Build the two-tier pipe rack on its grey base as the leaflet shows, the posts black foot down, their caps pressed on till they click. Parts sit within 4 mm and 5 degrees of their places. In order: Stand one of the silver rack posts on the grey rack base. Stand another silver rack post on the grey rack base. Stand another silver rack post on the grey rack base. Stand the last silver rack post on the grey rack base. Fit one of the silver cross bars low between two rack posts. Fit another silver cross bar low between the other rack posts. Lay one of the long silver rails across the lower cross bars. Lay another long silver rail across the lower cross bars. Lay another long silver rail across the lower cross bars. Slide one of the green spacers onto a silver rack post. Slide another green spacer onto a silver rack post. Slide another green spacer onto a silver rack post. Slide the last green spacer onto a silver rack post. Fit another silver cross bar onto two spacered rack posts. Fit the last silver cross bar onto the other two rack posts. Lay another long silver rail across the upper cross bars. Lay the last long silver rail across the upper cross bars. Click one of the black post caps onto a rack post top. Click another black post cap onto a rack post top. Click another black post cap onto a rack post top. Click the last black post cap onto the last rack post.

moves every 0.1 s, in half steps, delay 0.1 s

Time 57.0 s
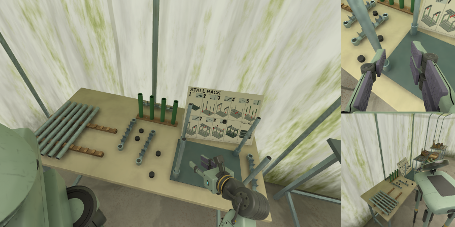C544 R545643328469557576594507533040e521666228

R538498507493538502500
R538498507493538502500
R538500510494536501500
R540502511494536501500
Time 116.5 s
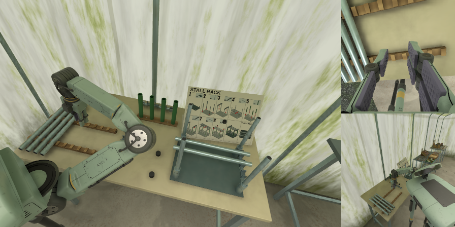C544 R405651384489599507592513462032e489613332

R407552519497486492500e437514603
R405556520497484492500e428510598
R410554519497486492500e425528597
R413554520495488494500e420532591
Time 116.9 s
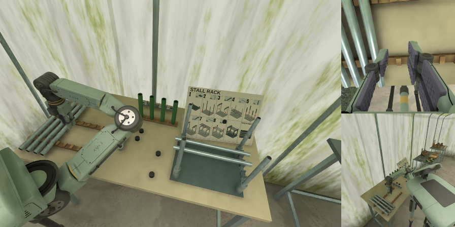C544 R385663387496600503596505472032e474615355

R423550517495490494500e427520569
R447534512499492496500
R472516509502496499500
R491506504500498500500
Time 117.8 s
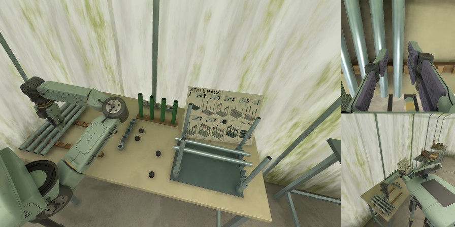C544 R370672391501600500598499479032e457620371

R504532502
R501536502501500502500
R501538502
R501534502
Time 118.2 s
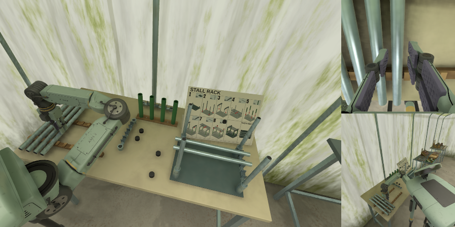C544 R371679391500600500598500479032e459623371

R500530500
R500524500
R500514500
hold
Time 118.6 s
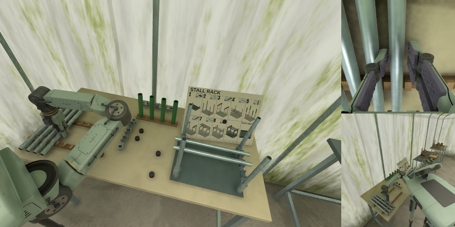C544 R371685391499600501598501479032e459625372

hold
R498500501500500500489
R496500501
R493500500500500500469
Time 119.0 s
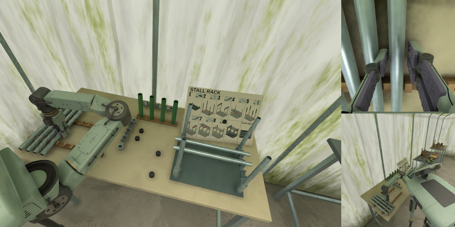C544 R371686391499600501598501479029e460625372

hold
hold
R498500501
hold
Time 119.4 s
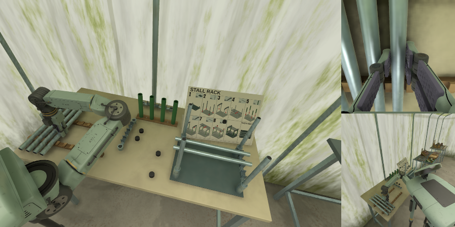C544 R370686391499600501598501479021e459625372

hold
hold
hold
R498484501
R498466501
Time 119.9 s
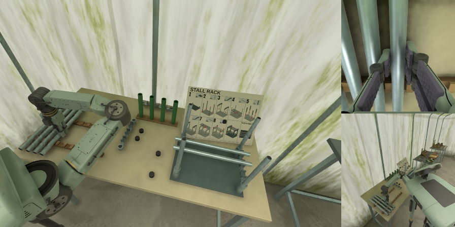C544 R370685391499600501598501479020e459625372

R504444499502502499500
R514430499503504498500
R541424502511512494500e525462467
R570428503520518493500
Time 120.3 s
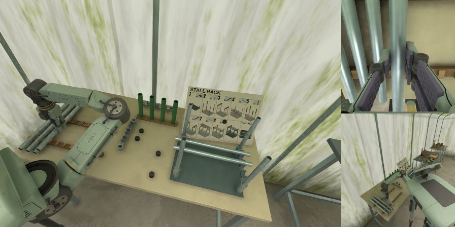C544 R372673391500600502597500477020e459620370

R586430502522522493500
R589432496521524492500
R590436494521526492500
R591438488521528492500
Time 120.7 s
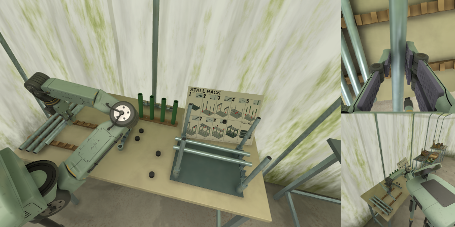C544 R390658391507598518592501461020e470612357

R591440482520530493500e549480422
R593440478519530496500
R595444477518530497500
R594448473516528498500
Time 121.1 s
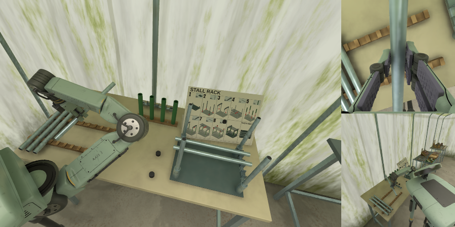C544 R410646387515594530581506442020e482607339

R596450472514530499500
R596452469511530502500e538520420
R597456470510530503500e535524420
R599458472509528506500e525508395
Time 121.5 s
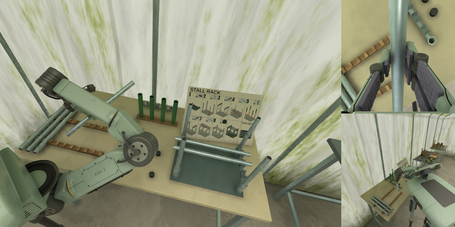C544 R430635381521591535567513427020e491609320

R600460471509528506500e516502387
R602460470508528507500e505496385
R601464475506526508500e500504406
R603466479504526509500e495504412
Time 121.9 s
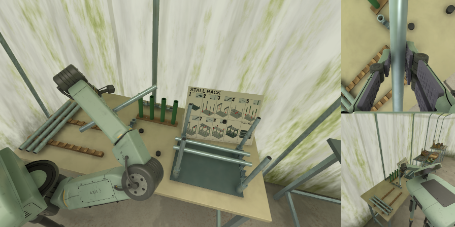C544 R452627375523590536550521416020e495611298

R603470481503524510500e490502423
R606470482503524510500
R605472485503522510500
R608478488501522512500
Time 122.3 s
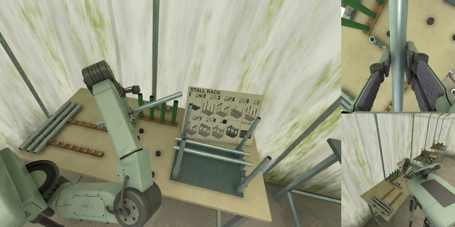C544 R474620371521592534532526409020e493612282

R607482491501520512500e489492468
R607484491501520512500e487486475
R607488491501520512500
R611496493499518513500
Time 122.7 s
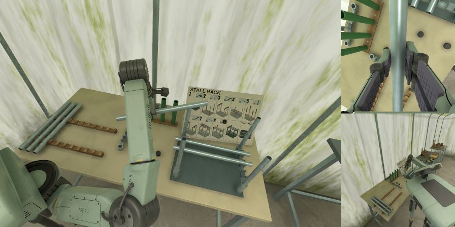C544 R497616368516594531515529406020e492612276

R611502493499518513500
R607510491498516511500
R605520487498516511500
R604532483498516511500
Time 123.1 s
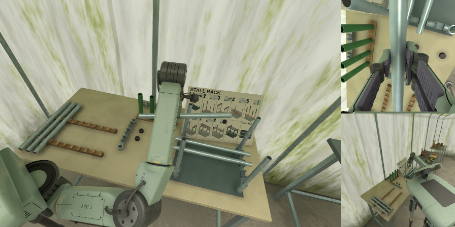C544 R521618366510595529501529404020e493613279

R595546477499514508500
R586556472498512507500
R576568464496510505500
R563576461498510504500e504526472
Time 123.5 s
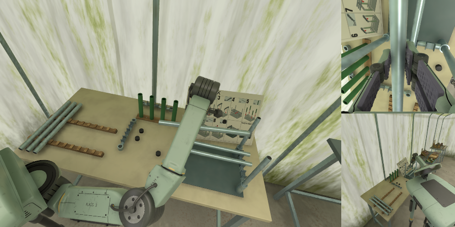C544 R541628360505596527489527404020e496618281

R551584455500508503500e501530457
R541584448498508501500
R531588445
R522582449498504501500
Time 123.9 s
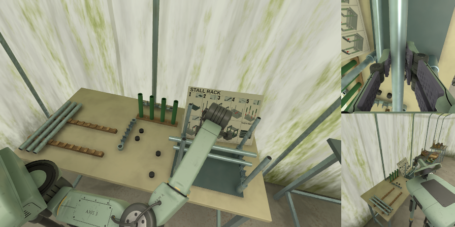C544 R552646350504597525482526405020e497625273

R514566458498504501500
R507542472499504498500
R503518488
R501504494
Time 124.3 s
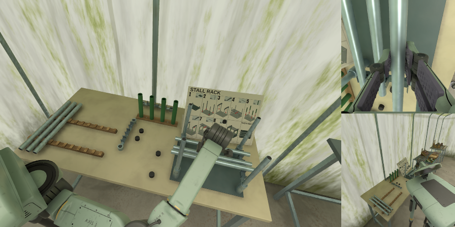C544 R554659342505597525480525405020e496633265

hold
hold
R501508502
R502518503
R502522503
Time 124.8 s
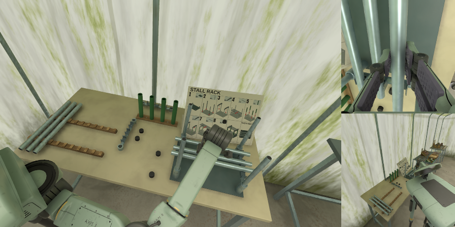C544 R554660342505597524480525405020e496634264

R501520502
R500518500
R500518500
R500518500499498498500
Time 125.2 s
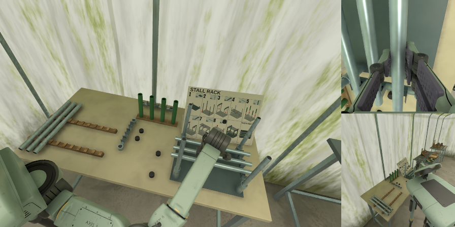C544 R555665342505597525480525405020e496636264

R500518500
R500516500
R500514500
hold
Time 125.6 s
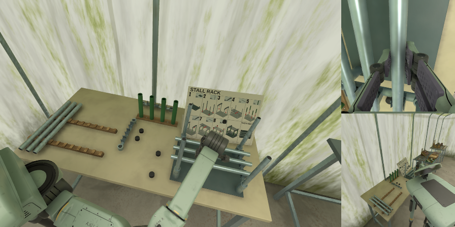C544 R555669342506597524480525405021e496638263

hold
R500506500500498500511
hold
hold
R500500500500500500500
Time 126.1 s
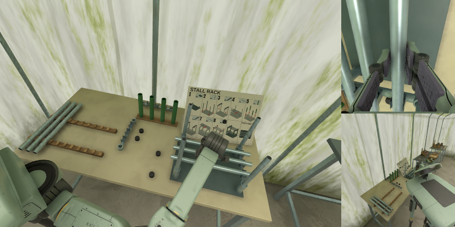C544 R555669342505597524480525405025e496639263

hold
hold
R499492498
R498476494
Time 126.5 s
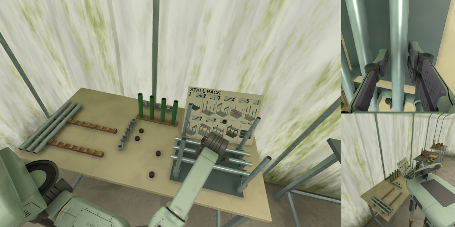C544 R555669342505597524480525405032e496639263

R498454491500500500511
R499436488499498498500
R502420496501492494500
R509406516503480488500
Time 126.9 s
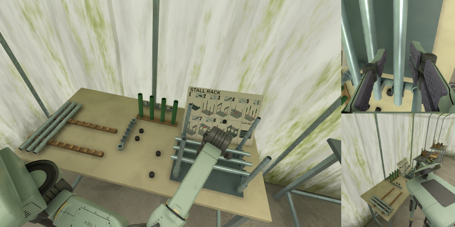C544 R555659340506597524482525405041e495634263

R510400530503472480500
R501398539502470476500
R491400542503474473500
R479402543505478469500
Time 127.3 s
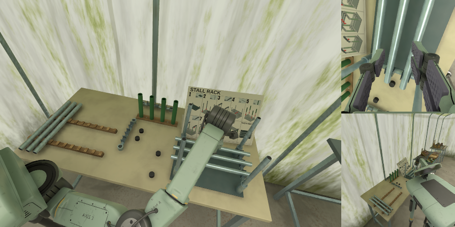C544 R555637347515595529504528404043e495624269

R463410544505480466500e486468498
R446422545506486464500
R435440543508490464500
R428456541510494466500
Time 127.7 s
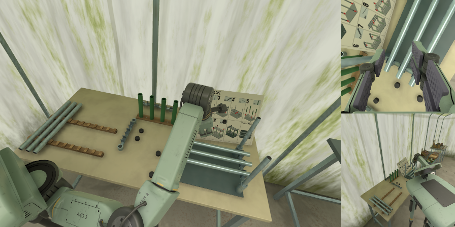C544 R546619356534587535523528407043e492616269

R422472543511494464500
R422490545511494464500
R423506547511492464500
R428518548512490466500e497516480
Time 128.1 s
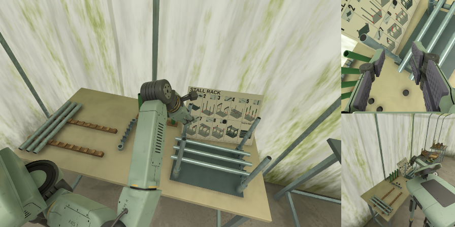C544 R530614365554572543535527410043e487614262

R440530549513488468500e506526488
R449542555511484467500
R458550558509480468500
R466556562510478470500
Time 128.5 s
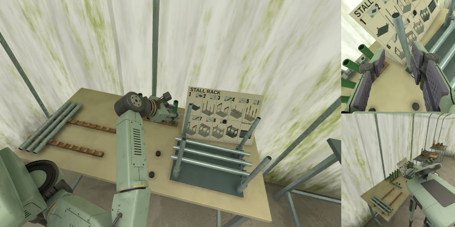C544 R518621377566553554550523416043e488618259

R477560564510476473500
R487564567507474472500
R495566571505472474500
R502568570504472475500
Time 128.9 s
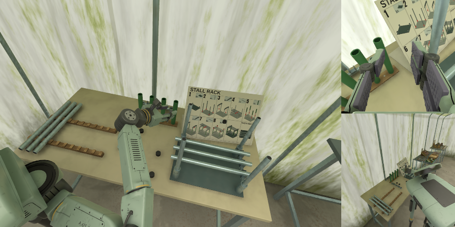C544 R513634391564535568568516428043e493627261

R509572573502470476500e524570522
R516572573502470476500e519570523
R518564561503476480500e515564521
R516546543501482487500e509544516
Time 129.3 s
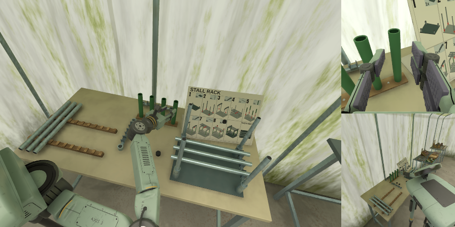C544 R515649406553523582583504445043e498642267

R513526525500490493500
hold
hold
hold
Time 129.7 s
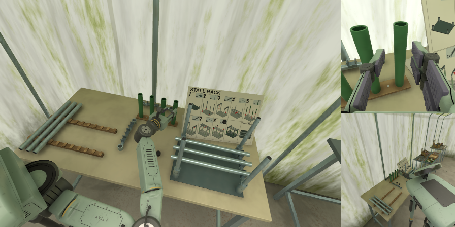C544 R516654411549521585587500450043e499648270

R502500499
hold
hold
R503500500
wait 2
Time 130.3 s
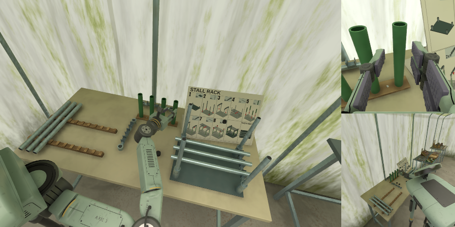C544 R517654411549521585587500450043e499648269

hold
R506504511
R514506522
R520510530
R520510535e509500533
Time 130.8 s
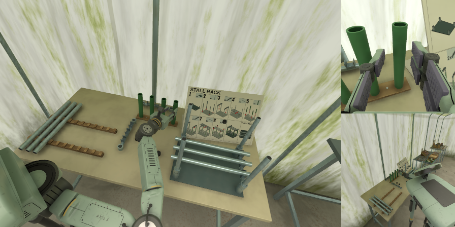C544 R518654413549521585587500450043e500649272

R520508535
R518508531
R516508525
R511506522
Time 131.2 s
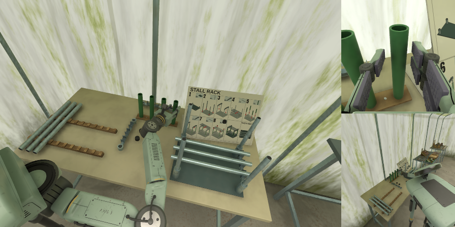C544 R523656420549521585587500450043e502650278

R507502512
hold
hold
hold
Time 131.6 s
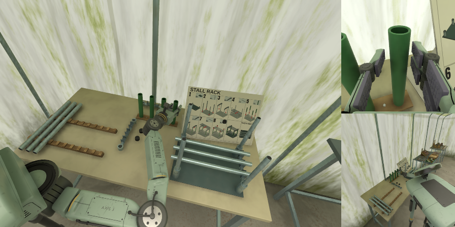C544 R524657423549521585587500450043e502651281

hold
R500500500500500500460
R500500500500500500460
R500500500500500500460
R500500500500500500462
hold
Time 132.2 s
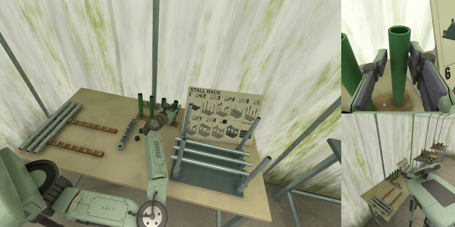C544 R524657423549521585587500450031e502651281

hold
hold
hold
hold
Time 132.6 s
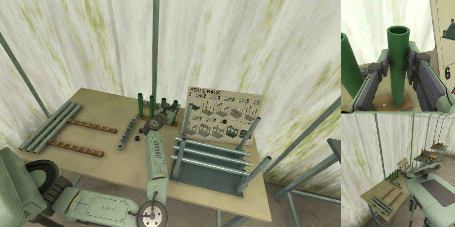C544 R524657423549521585587500450025e502651281

hold
R500486500
R500468500
R499444498e497446500
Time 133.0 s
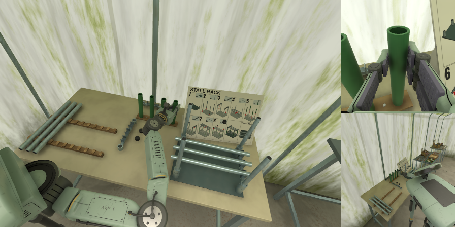C544 R524656423549521585587500450025e502650281

R496424495e494428495
R493410483498500501500e487420485
R491404472e480418473
R496400464e473418463
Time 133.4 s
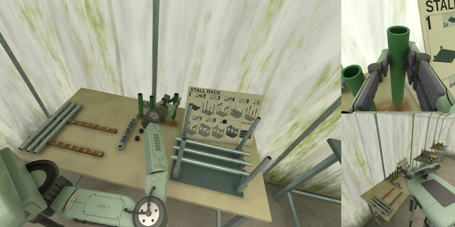C544 R524641421549521585587500450025e501637280

R504400462501498502500e468424464
R517402463e468436467
R530404463501500502500e481470474
R544412462e490488483
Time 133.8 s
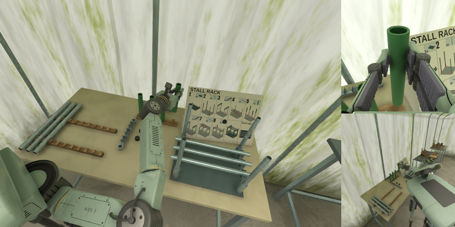C544 R524620414548522585587502451025e494620272

R559420462503502500500e498506491
R570428463503504500500e502508496
R578438465503504500500
R586444464503506500500
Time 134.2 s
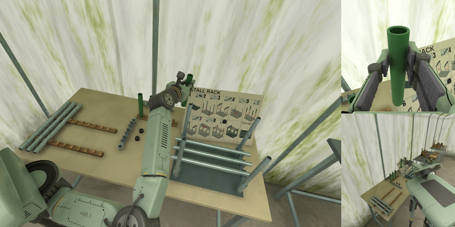C544 R536602406549522585586503449025e493620270

R590450464503506500500
R591456465502506499500
R594460463502508499500
R598464460502510499500
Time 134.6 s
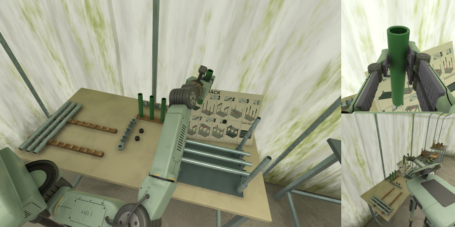C544 R555591398551521583585504447025e494620272

R595466460502510499500
R596468459500512497500
R596470459499514498500
R597472456499514498500
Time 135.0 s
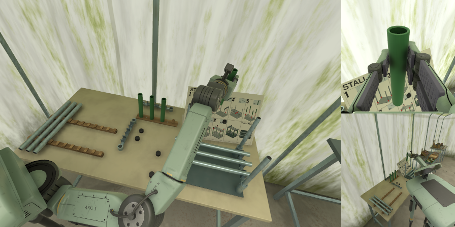C544 R575584390557520580581504441025e496619278

R594474456500516497500
R594480453499520496500
R589484452496522495500
R567492463496518495500
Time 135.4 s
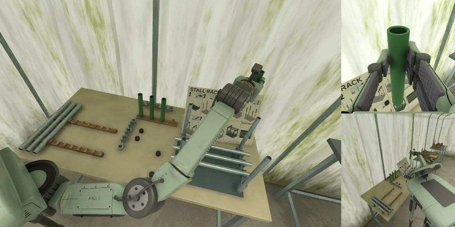C544 R596579380565520573574502433025e497617289

R541496475498514497500
R521498487
R506498495
hold
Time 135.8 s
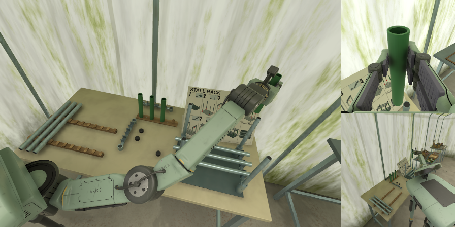C544 R606578374573520566567499426025e496614295

hold
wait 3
R498500501
hold
hold
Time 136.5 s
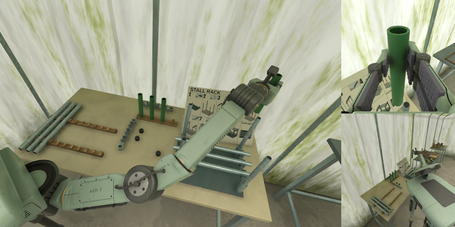C544 R606578374573520566567499426025e496614295

hold
R507504492
R512508486
R517514480
R517514480
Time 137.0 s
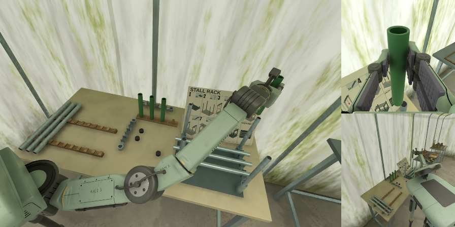C544 R608579372573520566567499426025e496615295

R514516485
R505516494
R500516500
R500514500
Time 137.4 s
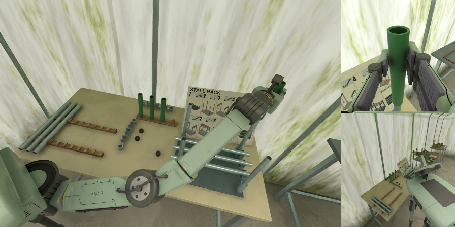C544 R610583370573520566567499426025e497617293

R500512500
R499508498
hold
R500502500
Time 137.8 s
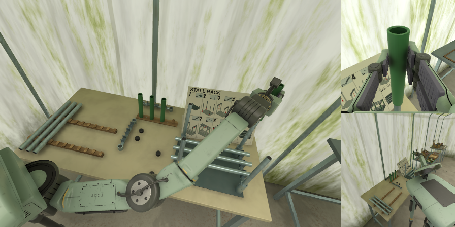C544 R610585370573520566567499426025e498619291

hold
hold
R500514500
R500532500
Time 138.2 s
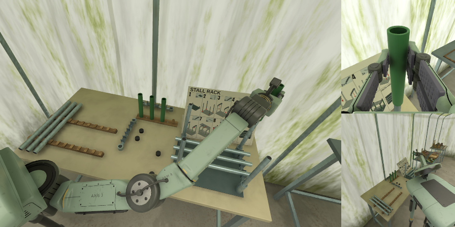C544 R610585370573520566567499426025e498619291

R502554499
R500566500
R500574500
R500574500
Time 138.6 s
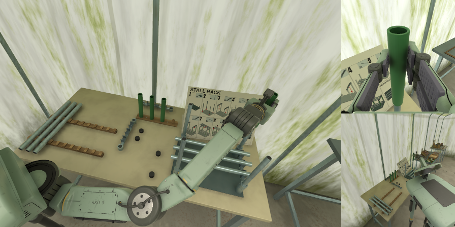C544 R610597370573520565567499426025e499625285

R500576500
R500576500
R500576503
R500572500
